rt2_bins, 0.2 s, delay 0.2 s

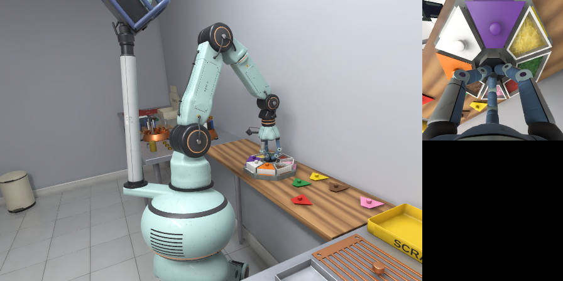R 286 -228 63, 1 0 -100, 86 -51 1, 9, tips 0 -10 146, 11 6 146, -13 7 146. Camera -854 -420 512, 88 36 -29, 36 -93 -9

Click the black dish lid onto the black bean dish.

0 128 128 124 128 128 128 255 128 128 128 128 128 128 128 128 128
